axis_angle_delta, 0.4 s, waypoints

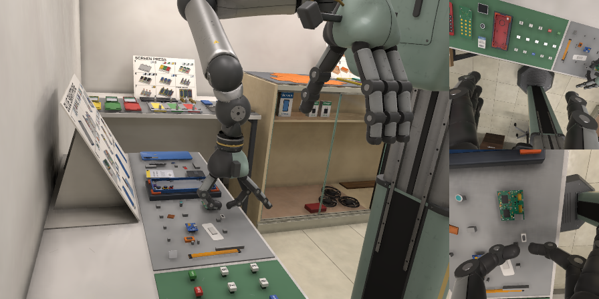R 388 -137 888, 0 0 -100, -99 13 0, 11, tips 0 -15 129, 23 103 129, 0 13 131, -23 103 129. L 408 198 1191, 0 0 -100, 0 -100 0, 126, tips 0 76 145, 23 -74 147, 0 -74 147, -23 -74 147. Base. Camera 769 556 1282, -45 -84 -30, -89 44 9

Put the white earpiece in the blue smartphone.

right position: 0.0 -0.1 -2.2; gripper: 1.1; thumb: 0.0 0.0 0.0; index: 0.0 -0.1 0.1; middle: 0.0 0.0 0.0; ring: 0.0 -0.1 0.0
left position: 0.0 0.0 0.0
base: 0.0 0.0 0.0
